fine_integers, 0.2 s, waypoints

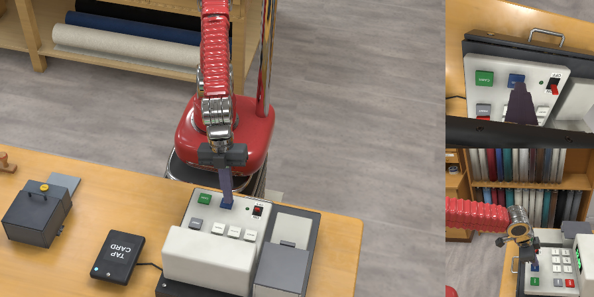R 530 179 157, 26 19 -95, -5 98 18, 0. Camera 1610 440 1541, -66 -17 -73, -26 97 1
53013,17911,15703,-449,28663,2680,0

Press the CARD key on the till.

52447,17878,18785,-451,28656,2681,4000
